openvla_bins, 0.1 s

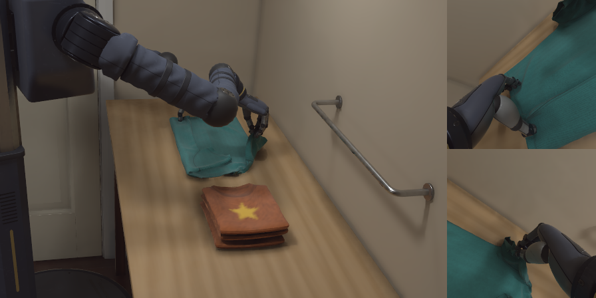R 95 -56 1828, 1 88 47, 98 -9 15, 0, tips 16 43 125, 22 53 126, 4 50 127, -12 47 122, -28 49 109. L -93 -107 2046, -6 89 46, -98 3 -19, 96, tips 16 8 122, 21 -106 124, 4 -106 125, -13 -107 122, -28 -104 102. Camera 864, 7 -89 -46

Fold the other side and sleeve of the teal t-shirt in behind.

129 127 125 128 125 125 0 128 128 128 128 128 128 128 128 128 128 128 128 128 128 128 128 128 128 128 128 128 255 128 128 128 128 128 128 128 128 128 128 128 128 128 128 128
